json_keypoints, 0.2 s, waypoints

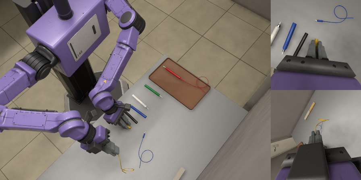R 559 -344 195, 62 15 -77, -50 -68 -54, 5. L 489 -200 24, 50 1 -86, 13 -99 6, 11. Camera 793 -459 1120, -30 35 -89, 82 57 -6
{"right": {"points": [485.0, -362.3, 287.7, 565.6, -335.7, 201.9, 553.2, -352.4, 188.7]}, "left": {"points": [428.4, -202.1, 128.1, 490.7, -215.7, 25.3, 486.6, -185.2, 23.4]}}

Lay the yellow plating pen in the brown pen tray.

{"right": {"points": [484.6, -360.1, 287.4, 564.0, -335.1, 200.4, 554.0, -348.7, 189.7]}, "left": {"points": [430.0, -192.2, 155.7, 489.3, -207.8, 52.1, 487.8, -188.0, 50.2]}}
